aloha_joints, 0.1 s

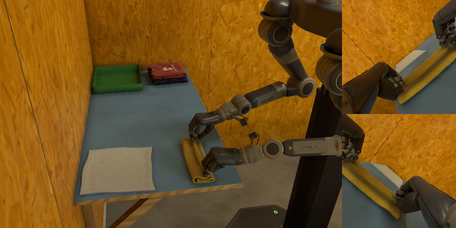R joints -3 -30 -11 109 -18 -9 12, 407 -97 838, 55 11 -83, 81 18 56, 0, tips 15 39 124, 21 51 126, 3 48 125, -12 49 122, -28 51 109. L joints -10 -30 -8 109 -39 -11 36, 405 98 838, 55 -10 -83, -81 17 -56, 0, tips 16 -37 123, 22 -51 126, 3 -48 125, -13 -49 122, -28 -51 109. Torso joints 611. Base. Camera 644 934 1564, -12 -86 -50, -99 14 -1
[-0.179, -0.519, -0.136, 1.904, -0.686, -0.188, 0.633, 0.00, 0.016, -0.037, 0.123, 0.022, -0.051, 0.126, 0.003, -0.048, 0.125, -0.013, -0.049, 0.122, -0.028, -0.051, 0.109, -0.056, -0.523, -0.192, 1.904, -0.310, -0.155, 0.209, 0.00, 0.015, 0.039, 0.124, 0.021, 0.051, 0.126, 0.003, 0.048, 0.125, -0.012, 0.049, 0.122, -0.028, 0.051, 0.109, 0.611, 0.000, 0.000, 0.000]

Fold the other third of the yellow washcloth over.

[-0.319, -0.494, -0.060, 1.942, -0.573, -0.326, 0.592, 0.15, 0.015, -0.031, 0.124, 0.021, -0.064, 0.127, 0.004, -0.061, 0.126, -0.013, -0.061, 0.122, -0.028, -0.062, 0.109, -0.114, -0.499, -0.163, 1.938, -0.269, -0.272, 0.208, 0.14, 0.015, 0.031, 0.124, 0.021, 0.064, 0.126, 0.004, 0.061, 0.125, -0.013, 0.065, 0.123, -0.029, 0.064, 0.110, 0.611, 0.000, 0.000, 0.000]
